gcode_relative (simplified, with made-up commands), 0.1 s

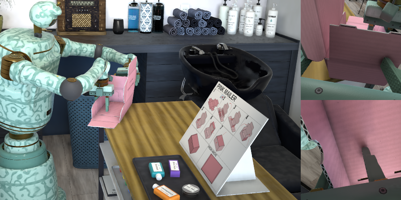R 453 -46 14, 4 0 -100, 100 0 4, 38. L 525 125 100, 7 -95 -32, -99 -4 -11, 109. Base. Camera 996 -1985 741, -15 94 -32, 98 17 4

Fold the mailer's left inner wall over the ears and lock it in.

T1 G91 G1 X0.0 Y0.0 Z0.0 A0.0 B0.0 C0.0 S36.7
T2 G91 G1 X-0.8 Y-5.3 Z2.7 A0.0 B0.2 C0.5 S108.4
